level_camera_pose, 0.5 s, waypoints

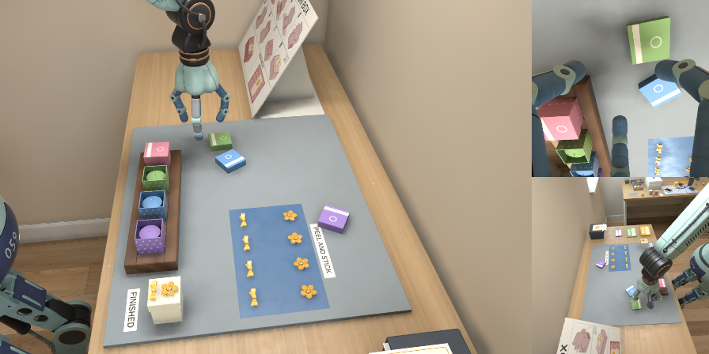R -139 580 848, 0 100 -1, 88 0 -48, 75, tips 0 -45 147, 39 23 147, -40 22 147. Base. Camera 673, 1 66 75, 100 -1 0
R465645462500600499588500452075t500500500i500500500m500500500 B500500500

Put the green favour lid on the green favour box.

R474652470500600500526500403075t500500501
